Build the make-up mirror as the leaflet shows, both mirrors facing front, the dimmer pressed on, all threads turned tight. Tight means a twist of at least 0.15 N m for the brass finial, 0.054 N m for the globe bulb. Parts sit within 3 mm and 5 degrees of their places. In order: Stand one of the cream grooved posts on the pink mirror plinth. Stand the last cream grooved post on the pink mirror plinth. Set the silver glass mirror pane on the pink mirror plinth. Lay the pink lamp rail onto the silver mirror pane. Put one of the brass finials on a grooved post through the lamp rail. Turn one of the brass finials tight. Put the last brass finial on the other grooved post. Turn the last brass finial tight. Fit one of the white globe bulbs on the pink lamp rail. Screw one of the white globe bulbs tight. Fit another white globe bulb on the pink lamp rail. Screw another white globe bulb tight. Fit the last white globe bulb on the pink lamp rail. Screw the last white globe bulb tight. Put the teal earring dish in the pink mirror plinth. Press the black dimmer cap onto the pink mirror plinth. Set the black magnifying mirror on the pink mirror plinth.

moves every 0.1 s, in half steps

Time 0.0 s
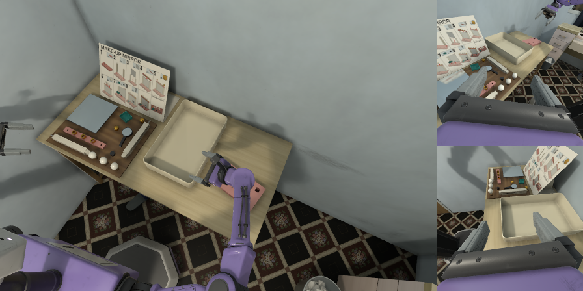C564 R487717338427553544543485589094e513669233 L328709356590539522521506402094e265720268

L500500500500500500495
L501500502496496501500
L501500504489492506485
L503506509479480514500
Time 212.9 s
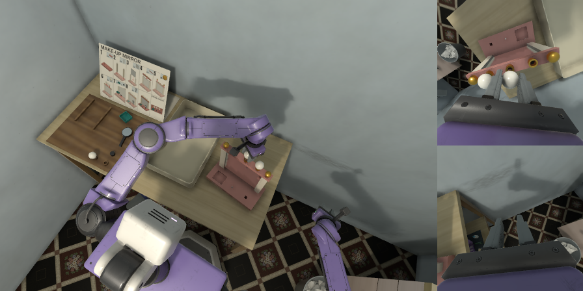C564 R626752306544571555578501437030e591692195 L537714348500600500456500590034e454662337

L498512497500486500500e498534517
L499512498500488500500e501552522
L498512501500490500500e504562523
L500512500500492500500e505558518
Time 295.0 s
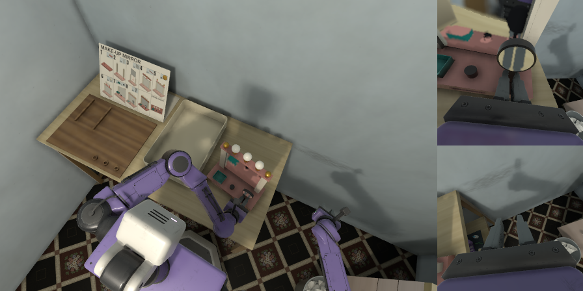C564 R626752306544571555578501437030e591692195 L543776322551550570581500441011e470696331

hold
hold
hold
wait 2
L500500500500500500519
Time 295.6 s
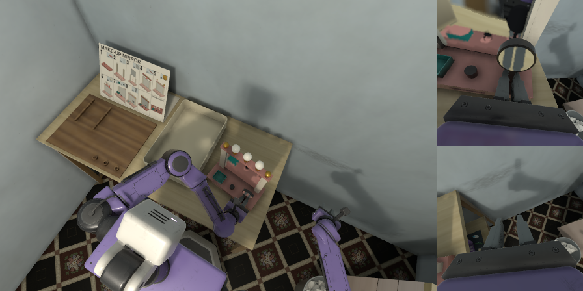C564 R626752306544571555578501437030e591692195 L543776322551550570581500441011e469696331

hold
hold
hold
hold
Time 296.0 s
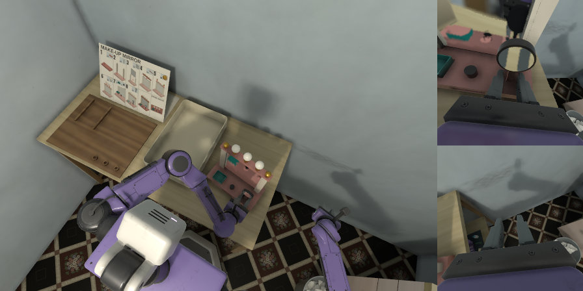C564 R626752306544571555578501437030e591692195 L544776322551550570581500441030e470696331

hold
hold
hold
hold
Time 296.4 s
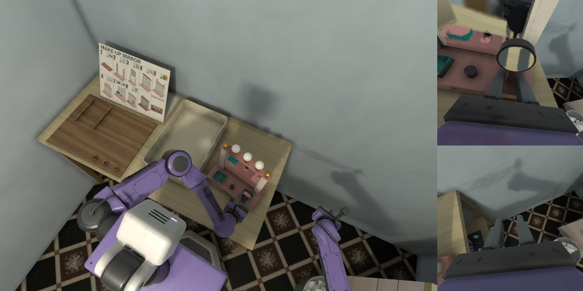C564 R626752306544571555578501437030e591692195 L544776322551550570581500441030e470696331

hold
hold
hold
hold
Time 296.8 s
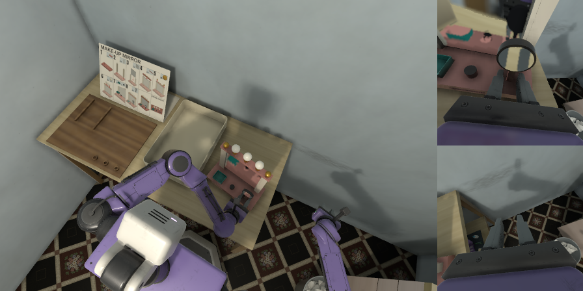C564 R626752306544571555578501437030e591692195 L544776322551550570581500441030e470696331

hold
hold
hold
L495496496
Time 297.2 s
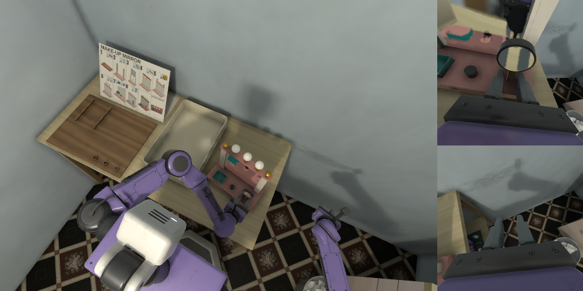C564 R626752306544571555578501437030e591692195 L544776322551550570581500441030e470696331

L491492492
L483482482
L474474478
Re500502500 L462464478e499458503
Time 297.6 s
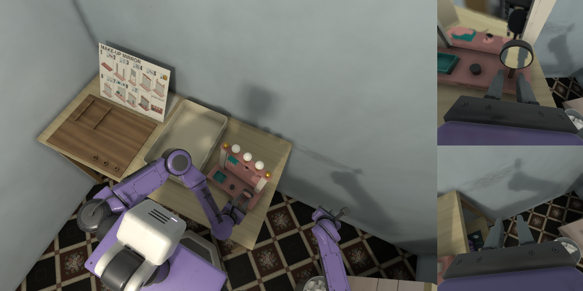C564 R626752306544571555578501437030e591692195 L540773319551551570581500441030e470694331

L451456482
L442446491
L434440501
L431438507
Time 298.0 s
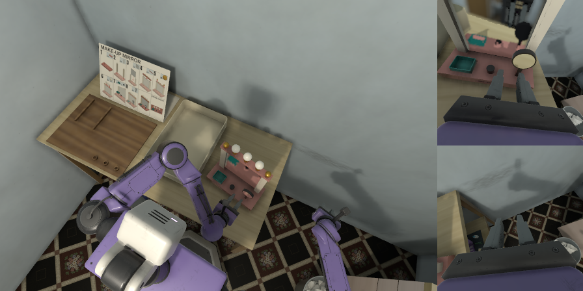C564 R626752306544571555578501437030e591693195 L530763318551550569581500441030e467684334

L430438510
L437444511
L447452512
L461464508
